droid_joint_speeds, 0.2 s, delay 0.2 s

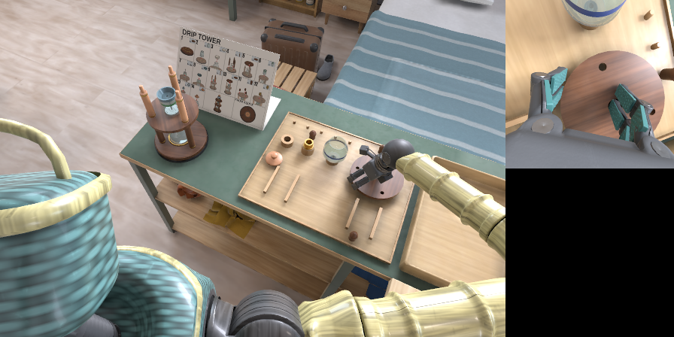R joints 125 84 33 109 88 51 -6, 629 -561 50, 25 14 -96, 49 -87 0, 83. Torso joints 688. Camera 1 -215 1065, 54 3 -84, 3 -100 -2

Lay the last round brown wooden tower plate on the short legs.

[0.32, 0.09, 0.21, 0.14, 0.10, 0.54, 0.04, 0.35, 0.000]
